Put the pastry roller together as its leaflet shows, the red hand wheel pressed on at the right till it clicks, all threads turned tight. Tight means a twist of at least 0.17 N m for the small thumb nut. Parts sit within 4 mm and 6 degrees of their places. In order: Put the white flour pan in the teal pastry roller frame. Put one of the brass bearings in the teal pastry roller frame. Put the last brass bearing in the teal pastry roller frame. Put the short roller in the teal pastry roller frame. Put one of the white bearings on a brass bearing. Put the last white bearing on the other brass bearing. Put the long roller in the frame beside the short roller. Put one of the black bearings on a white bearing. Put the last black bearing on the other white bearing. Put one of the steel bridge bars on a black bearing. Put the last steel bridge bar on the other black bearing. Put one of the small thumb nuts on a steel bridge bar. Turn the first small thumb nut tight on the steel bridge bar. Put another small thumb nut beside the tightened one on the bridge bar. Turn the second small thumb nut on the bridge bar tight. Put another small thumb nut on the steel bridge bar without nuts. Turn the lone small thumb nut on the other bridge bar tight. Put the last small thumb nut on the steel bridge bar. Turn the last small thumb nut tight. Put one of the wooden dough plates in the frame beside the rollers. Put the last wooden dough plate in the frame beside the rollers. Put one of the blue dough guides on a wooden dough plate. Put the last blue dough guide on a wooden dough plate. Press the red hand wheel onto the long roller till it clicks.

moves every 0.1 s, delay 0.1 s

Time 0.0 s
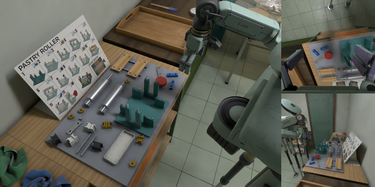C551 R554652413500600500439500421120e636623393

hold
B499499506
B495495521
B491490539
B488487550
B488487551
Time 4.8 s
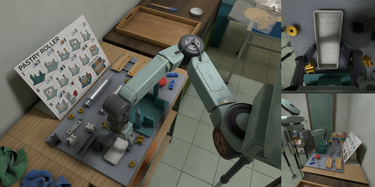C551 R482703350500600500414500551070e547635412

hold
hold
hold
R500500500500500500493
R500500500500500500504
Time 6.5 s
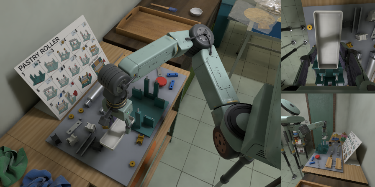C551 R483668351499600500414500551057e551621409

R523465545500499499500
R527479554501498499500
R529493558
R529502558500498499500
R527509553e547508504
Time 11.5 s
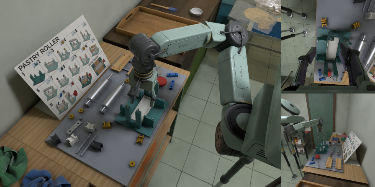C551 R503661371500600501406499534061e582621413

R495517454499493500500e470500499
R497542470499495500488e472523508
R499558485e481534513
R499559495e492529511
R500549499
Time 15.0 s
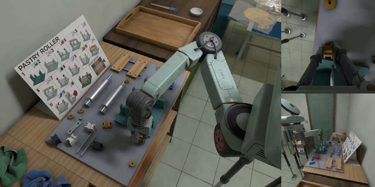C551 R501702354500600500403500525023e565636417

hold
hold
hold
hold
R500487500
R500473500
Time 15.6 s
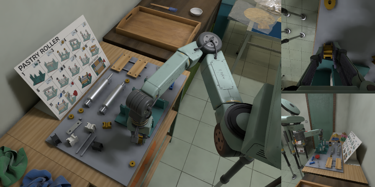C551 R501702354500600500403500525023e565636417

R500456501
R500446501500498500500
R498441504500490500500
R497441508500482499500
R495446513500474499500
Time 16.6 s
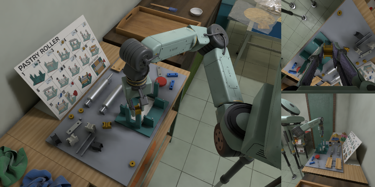C551 R498657362500600500407500464023e566625414

R494498517500464500500e504500500
R494508516501465500500e506501501
R495520513501472500500e508504503
R497530510500479500500e506513506
R499529505500488500500
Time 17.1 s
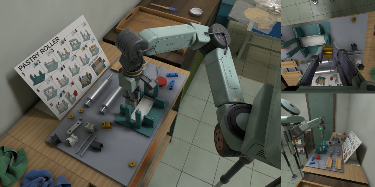C551 R495658370500600500444500417023e569625414

R499520502500495501500
R500510500
hold
hold
hold
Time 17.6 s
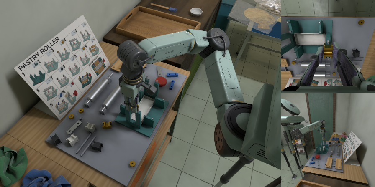C551 R495667372500600500454500411023e570630416

R500500500
R499502500
R499503500
R500504500
R500504500
R500504500
R500503500
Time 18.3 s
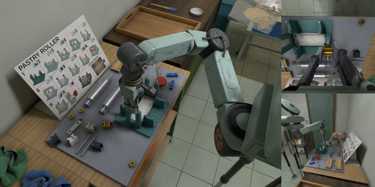C551 R494669372500600500454500411023e570631416

hold
hold
hold
R500507500
R500515500
R500523500
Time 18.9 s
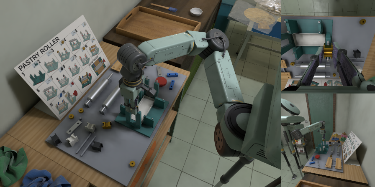C551 R494671372500600500454500411023e570632417

R500526500
R500527500
R501526500
R501525500
R500522500
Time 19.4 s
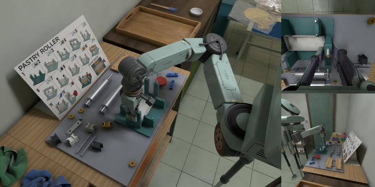C551 R494684372500600500454500411023e570639419

R499515500
R500510500500500499500
hold
R500501500
hold
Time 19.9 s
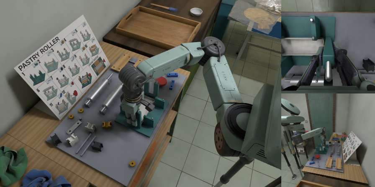C551 R494692372500600500454500411023e570643419

hold
R500501500500500500510
R500501500500500500507
hold
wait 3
R500482500
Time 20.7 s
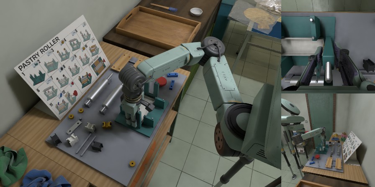C551 R494692372500600500454500411030e570643419

R500463500
R500448500
R498443500
R490443500500496500500e488470490
R480451499500490500500
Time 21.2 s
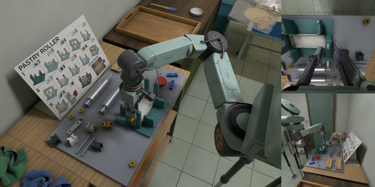C551 R494673372500600500454500411030e569634417

R466482499500482500500e469489491
R455514500500476500500e465496491
R453537500500476500500e465509494
R459546500500479500507
R466552500500482501500
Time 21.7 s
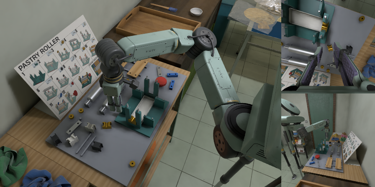C551 R477668372501600500483500401030e554628413

R473552500500485501500
R483543500500491501500
R491534500501495501500
R497519500
hold
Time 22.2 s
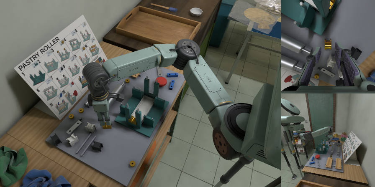C551 R465691372501600500505500400037e544641413

hold
hold
R500512500
R499523501499499500500
R499524501
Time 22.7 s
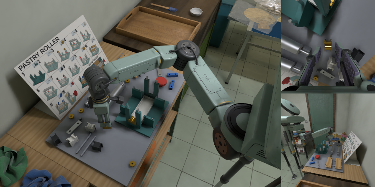C551 R465694372500600500506501400037e544642413

R500517501
R501509499
hold
hold
hold
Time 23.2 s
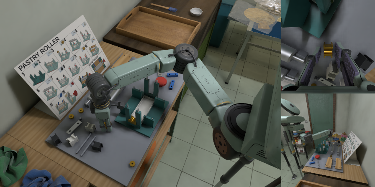C551 R465702372500600499507499400037e545647414

R500500500501500500478
hold
R500500500500500500500
hold
hold
hold
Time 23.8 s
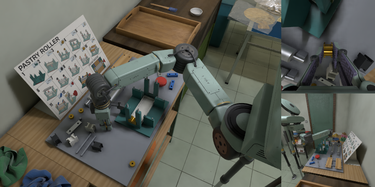C551 R465702372500600500507500400023e544647414

hold
hold
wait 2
R500488500
R500474501
R503458503500501500500
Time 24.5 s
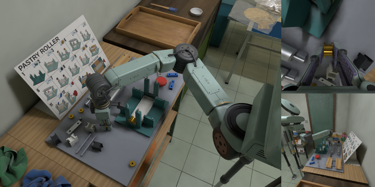C551 R465701372500600500506500400023e545646414

R507449506500502500500
R516447512500505500500
R526449519500508500500
R534455526500511500500
R538461530500513499500
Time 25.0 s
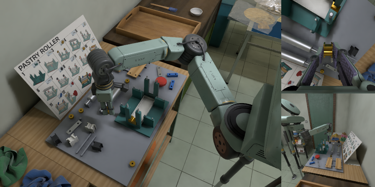C551 R471676377499600500500500400023e552634414

R541467533500514499500
R543472533500514499500
R545477535500514499500
R546481536500515499500e549494499
R547488537500515499500e555487493
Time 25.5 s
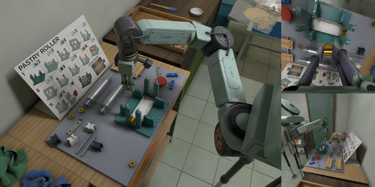C551 R493659393499600500476500403023e575628416

R547496537500515499500e556487489
R536512528500512500500e542501493
R523526518500508500500e529514499
R510529509e514514502
R503522503
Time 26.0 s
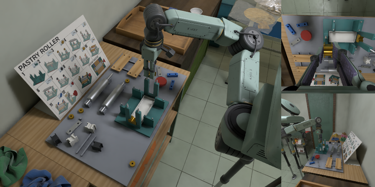C551 R513661409499600500454500411023e599627413

R500512500
hold
hold
hold
R500500500
R500502500
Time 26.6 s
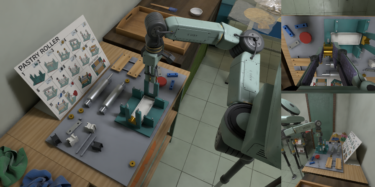C551 R514667410500600500454500411023e601630413

R501503499
R501504499
R500504500
R500504500
R500503500
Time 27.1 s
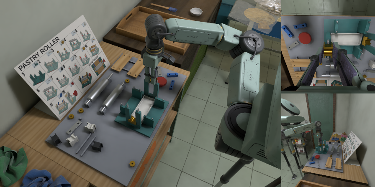C551 R514669410500600500454500411023e601631414

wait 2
R500500500
hold
R500504500
R500511500
R500519500
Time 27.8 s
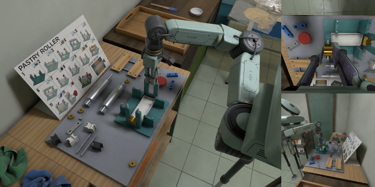C551 R514671410500600500454500411023e601632414

R500524500
R500526500
R500527500
R500526500
R500523500
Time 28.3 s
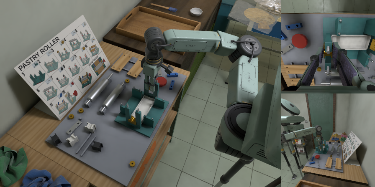C551 R514683410500600500454500411023e602638415

R500519500
R500514500
R501507500
hold
R500500500
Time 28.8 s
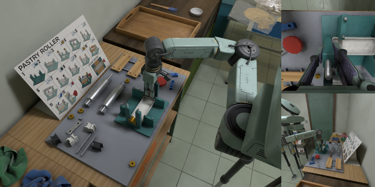C551 R514692410500600500454500411023e603643416

hold
hold
R500500500500500500510
R500500500500500500507
hold
hold
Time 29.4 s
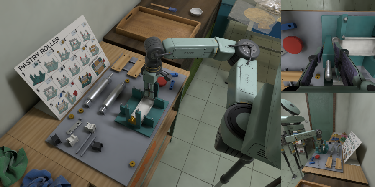C551 R514692410500600500454500411030e603643416

hold
hold
R500482500
R500463500
R500446500
R498443500499501499500e492468494
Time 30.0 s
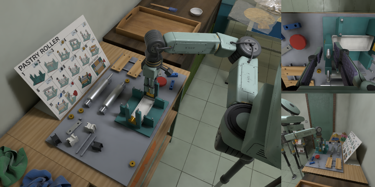C551 R514682410500600500454500411030e603639415

R490444500499509499500
R481455500500519500500
R472477499500528500500
R466496499500534500500
R463511500500536500500
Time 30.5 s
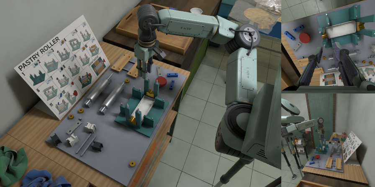C551 R505661410500600500429500429030e594623413

R463518500500536500505
R464523500501536500500e468506504
R463527500501537500500e467511505
R463530499500537501500
R464531499500536501507
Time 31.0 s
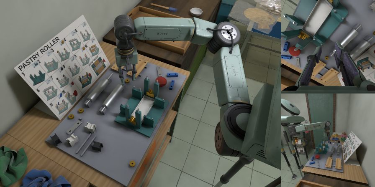C551 R486671410501600500401501488035e576622413

R465534499501536501500
R466536500501534501511
R473534500501527501500
R483526500500517501500
R492515500500509501500
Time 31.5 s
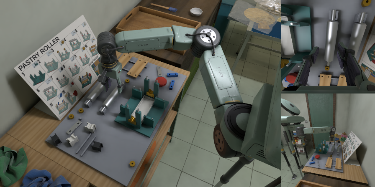C551 R470688409501600500409501543050e560626413

hold
R500502500
hold
hold
hold
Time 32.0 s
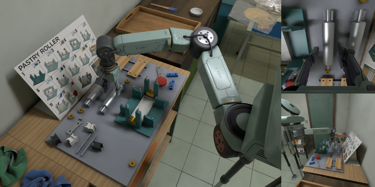C551 R468690409500600500412500547050e559628414

R500508500
R500517500
R500521500
R500518500
R500514500
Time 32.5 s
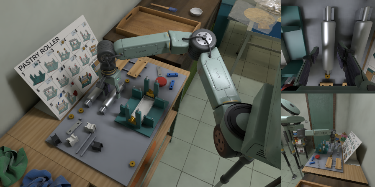C551 R468697409500600500412500547050e559630414

R500511500
R500506500
hold
hold
R500500500500500500476
hold
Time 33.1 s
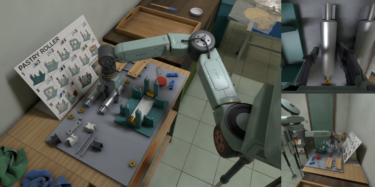C551 R468701409500600500412500547050e558632415

hold
hold
hold
hold
hold
